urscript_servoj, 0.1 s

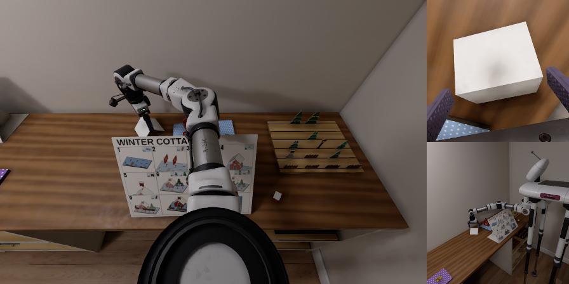R joints 1 88 -98 58 -87 83 -70, 822 311 71, -1 0 -100, 80 60 -1, 110. Torso joints 681. Base. Head 0 53. Camera 244 0 665, 61 0 -80, 0 -100 0
servoj([0.0089, 1.5294, -1.7080, 1.0037, -1.5272, 1.4405, -1.2138])
rq_move(0)
set_torso([0.681])
set_base([0.000, 0.000, 0.0000])
set_head([-0.0014, 0.9201])

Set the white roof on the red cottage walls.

servoj([0.0030, 1.5061, -1.7205, 0.9915, -1.5398, 1.4180, -1.2178])
set_base([0.000, 0.000, -0.0002])
